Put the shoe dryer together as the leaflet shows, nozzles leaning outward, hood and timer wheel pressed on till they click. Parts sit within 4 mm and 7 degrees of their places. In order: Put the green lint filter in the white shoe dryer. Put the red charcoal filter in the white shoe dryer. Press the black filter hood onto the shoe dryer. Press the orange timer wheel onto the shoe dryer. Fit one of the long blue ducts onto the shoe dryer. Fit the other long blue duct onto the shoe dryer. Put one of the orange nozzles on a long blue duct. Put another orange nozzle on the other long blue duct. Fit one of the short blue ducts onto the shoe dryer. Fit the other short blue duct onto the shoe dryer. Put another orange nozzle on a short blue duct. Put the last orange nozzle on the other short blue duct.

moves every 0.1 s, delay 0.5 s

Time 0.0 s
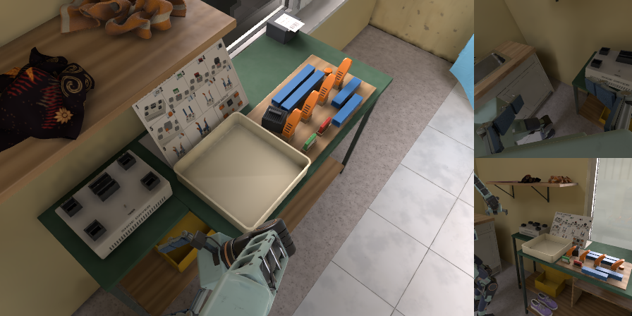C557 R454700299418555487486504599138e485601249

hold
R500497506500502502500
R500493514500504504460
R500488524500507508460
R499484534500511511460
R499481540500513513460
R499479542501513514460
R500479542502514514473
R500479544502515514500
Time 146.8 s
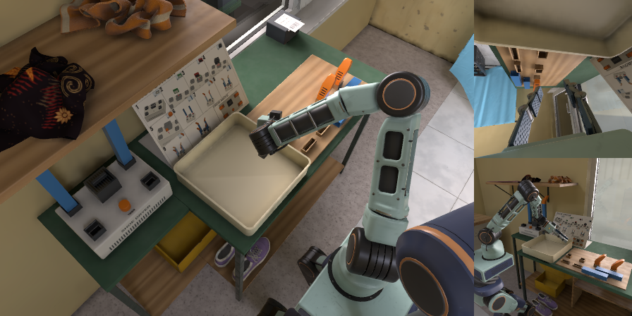C557 R536737442530560574405511530054e581639377

R550516520499511504500e523511501
R549516519499511504500e522512501
R545516517499510503500e520513502
R540516515499508503500e517513503
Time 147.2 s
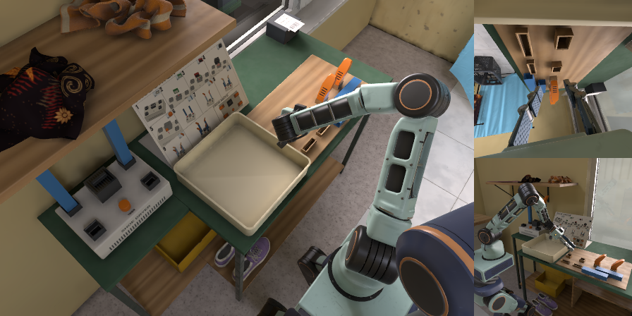C557 R557744451538564567411506545054e592642378

R528515511500506502500e512511504
R516512506501504501500e507510504
R506507502
R502502501500500500500
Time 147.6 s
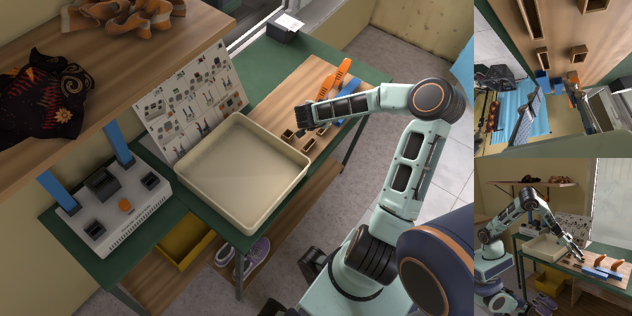C557 R579751459545568558419502559054e602647378

hold
hold
hold
R502506501
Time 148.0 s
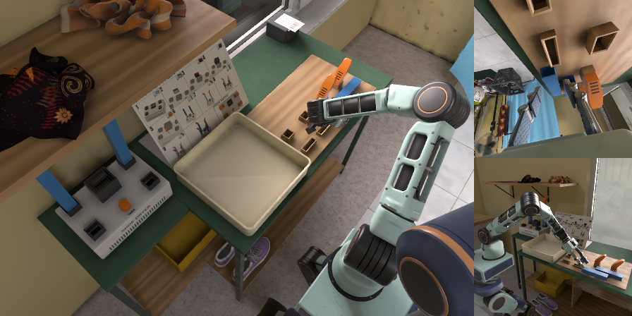C557 R590757463548569554425500566054e607652380

R504513504500500501500
R505517506
R506516507
R505514506
R504510505
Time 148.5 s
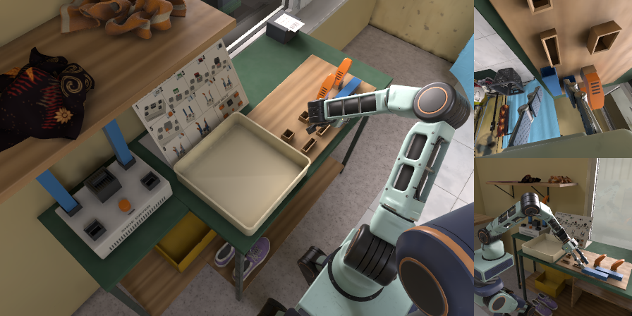C557 R590757464547569555424500565054e608653380

R502506502
hold
R500500500
R500499500500500500470
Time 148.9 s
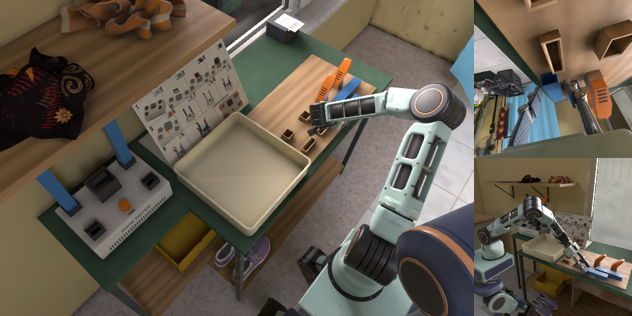C557 R592764466547570554424500565054e608657383

hold
R500500500
hold
hold
hold
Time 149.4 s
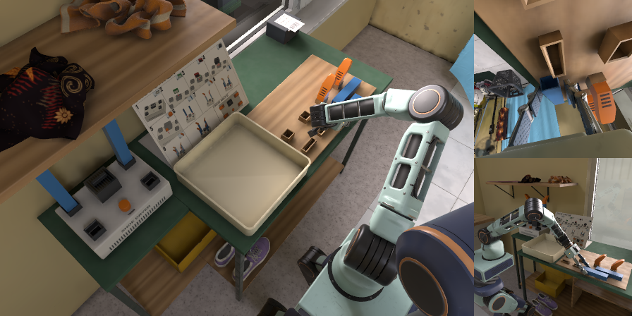C557 R593767467547570555424500565054e609659384

hold
hold
R500489500e502495496
R498477499e502487491
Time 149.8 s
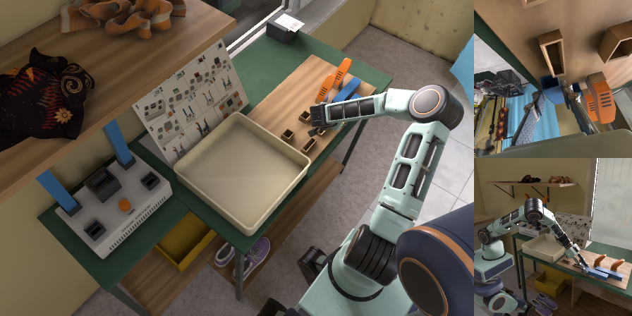C557 R593766467547570555424500565035e609659384

R492467497501501502500e498479487
R482463495502501504500e494476485
R470468492504502506500e491480488
R459474488506503508500e488484493
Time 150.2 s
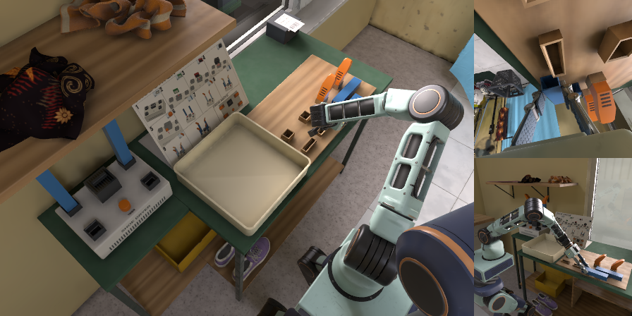C557 R593766467547569555424499565035e609659384

R452476487506504509500e486486495
R452478486505504510500e487488496
R452479486505504511500e487490496
R451479486505504512500e486490497
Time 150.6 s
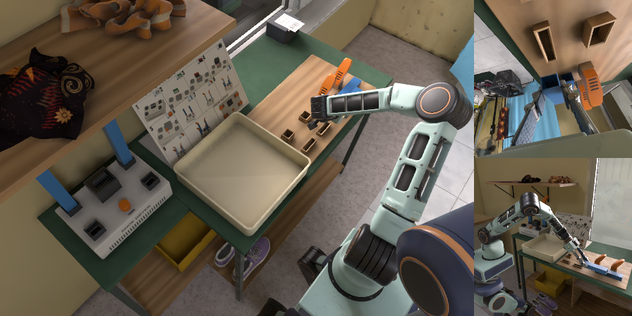C557 R589754466545570555425496566035e608651379

R450481486505504512500e485492499
R451484485504503511500e484495501
R449487484504503512500e483497502
R449490483504504512500e482498504
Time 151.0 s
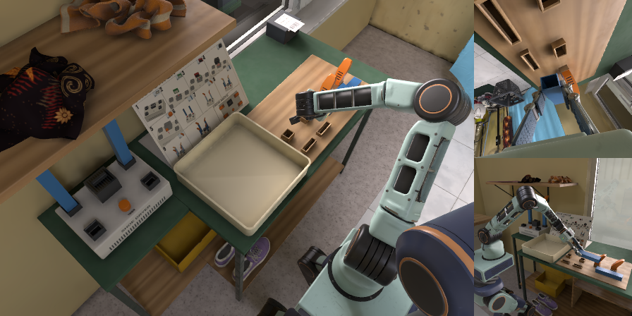C557 R570743461538571559430481569035e603644376

R448492482504505513500e480500506
R448493482503505513500e479501507
R448492481502504513500e479502507
R448492480502504513500e478502506
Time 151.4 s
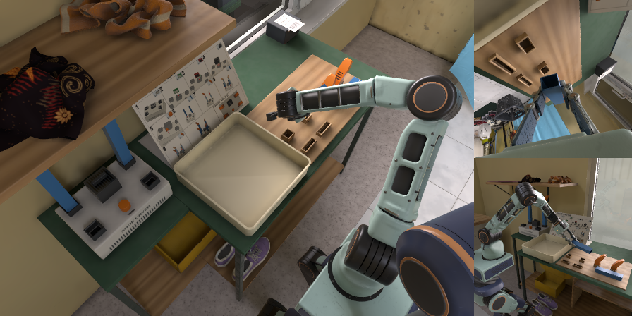C557 R548735454529573562439464571035e596641375

R450492480502504513500e477502505
R450491479502505513500e477502504
R451491477501505514500e477502503
R452490476501504514500e477501502
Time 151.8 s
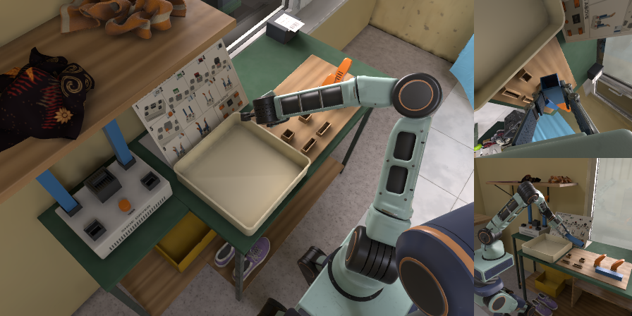C557 R526731447520574564453450572035e588641378

R452489476500504514500e475501501
R452489475500505513500e474502500
R452489474499505514500e473503499
R454488473499505514500e475502498
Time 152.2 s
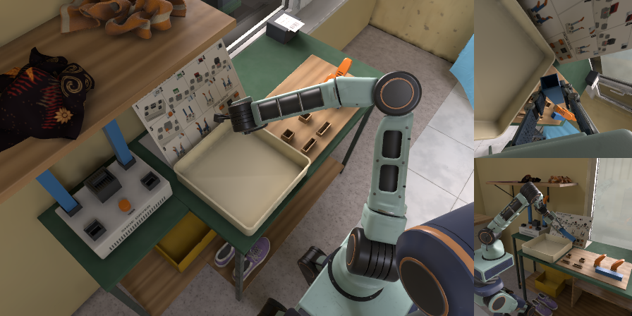C557 R503727438510575565469440574035e577642380

R454487470499505514500e474502497
R455488469498505514500e474502496
R457488469498505514500e475502495
R457488469497505514500e475503494
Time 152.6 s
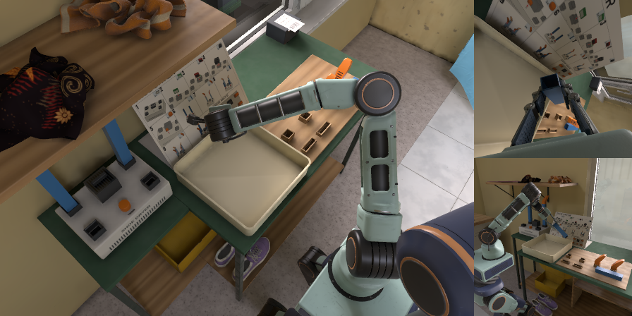C557 R482722427500576565487435575035e566642381

R456488467497505514500e474503492
R458488466497505514500e474503491
R460488465496505514500e475503491
R460489463495505514500e475504490
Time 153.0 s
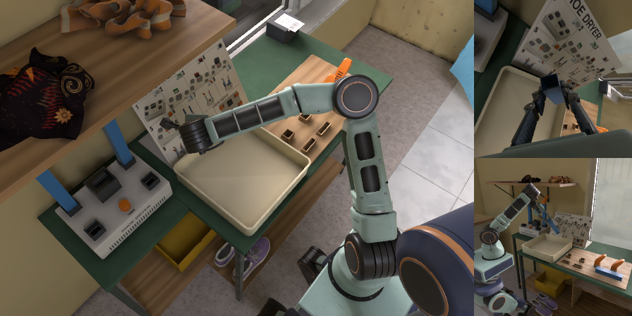C557 R462717415490576564507436577035e554643380

R461490463495505514500e475505489
R461490461494505514500
R462491461494504514500
R463492461493504513500
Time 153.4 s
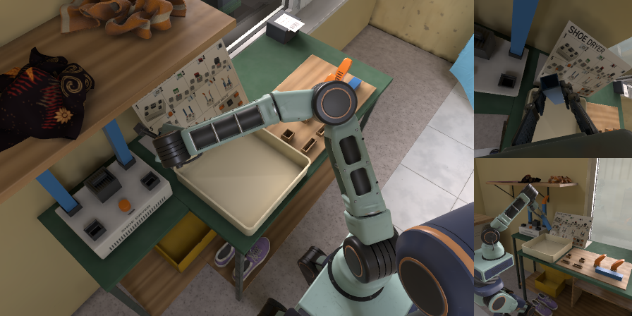C557 R443712401479576562526443578035e543645376

R464494460492505513500e475509486
R463495458492505513500e474510485
R464496459492505513500e475510484
R466497459491505513500
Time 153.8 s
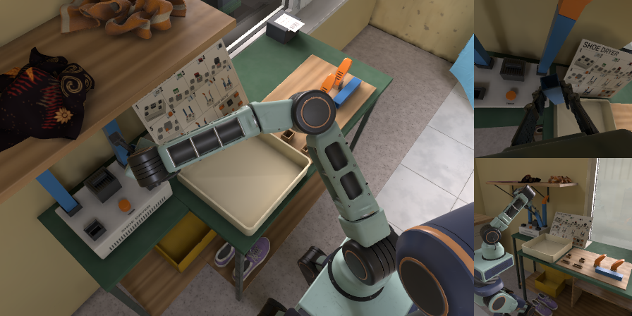C557 R426708384469575558543457579035e531647371

R467500461491504512500
R471503465492503510500
R481508477495502507500
R489511487497501504500
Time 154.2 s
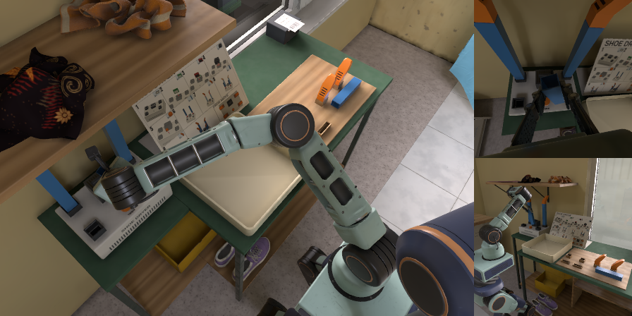C557 R409705366459574552556476579035e519650364

R496508495
R499502499499500501500
hold
hold
